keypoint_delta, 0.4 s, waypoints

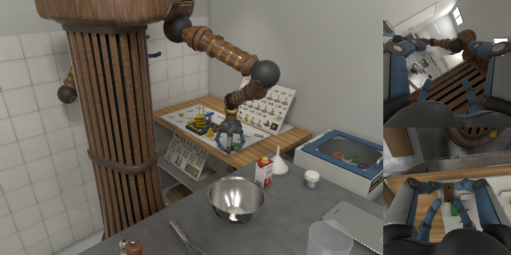R 194 822 1421, 0 100 0, 20 0 98, 54, tips 0 -36 179, 36 1 179, 1 37 179, -37 0 179. L -258 327 1669, 66 -30 -69, 3 -90 43, 138, tips 0 79 179, 78 0 179, 0 -79 179, -78 0 179. Base. Camera 1714, -1 44 90, 100 2 0

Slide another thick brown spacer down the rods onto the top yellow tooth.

R499501501502500504501501496t500499500i500499500m500499499r499500500 L501500500499496501499504497t500500500i500500500m500500500r500500500 B500500500
